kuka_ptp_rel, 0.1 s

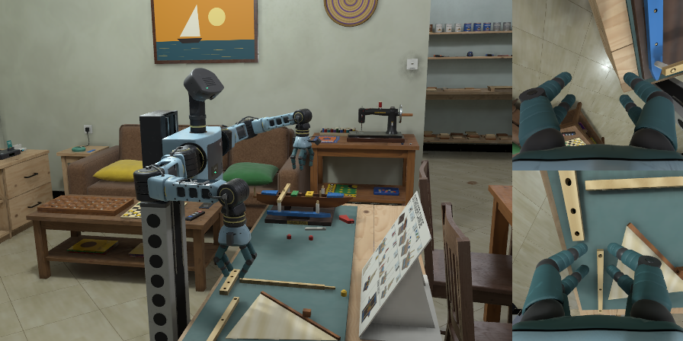R joints 96 97 -93 81 90 -94 -14, 351 -620 92, 0 2 -100, 100 -4 0, 26, tips 19 -21 131, 19 21 131, -19 21 131, -19 -21 131. L joints 88 85 -73 109 -85 104 -88, 402 412 160, 0 0 -100, -38 -93 0, 70, tips 19 43 132, 19 -44 132, -19 -42 131, -19 43 131. Torso joints 610. Base. Camera 702 -1929 687, -21 95 -23, 98 21 -2

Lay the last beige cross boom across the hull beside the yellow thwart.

R: PTP_REL {A1 -0.77, A2 -2.44, A3 0.14, A4 -6.59, A5 0.29, A6 0.59, A7 -4.14}
R: GRIP(26.0)
L: GRIP(70.0)
